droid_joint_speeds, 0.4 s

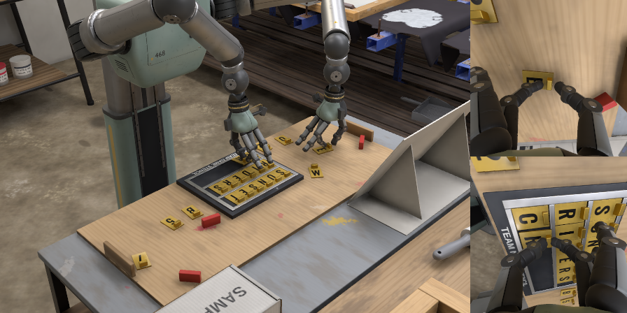R joints 119 -7 -125 117 -48 2 -152, 398 35 57, 16 -1 -99, 99 1 16, 2, tips 0 -10 144, 23 79 145, 0 10 146, -23 84 143. L joints 104 52 -121 106 -67 6 36, 494 302 37, -2 -4 -100, 29 96 -5, 18, tips 0 19 144, 23 -98 133, 0 -16 146, -23 -100 132. Torso joints 753. Base. Camera 1558 -1018 987, -65 57 -51, 67 74 -3

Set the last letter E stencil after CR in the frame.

[-0.05, 0.00, -0.01, -0.07, 0.03, 0.08, -0.06, 1.00, 0.000, 0.000, 0.000, 0.000, 0.000, 0.000, 0.000, 0.000, 0.000, 0.000, 0.000, 0.000, -0.01, 0.00, 0.00, -0.01, 0.01, -0.01, -0.01, 0.95, 0.000, -0.010, 0.000, 0.000, 0.000, 0.000, 0.000, 0.011, 0.000, 0.000, 0.000, 0.000, 0.000, 0.000, 0.000, 0.000]
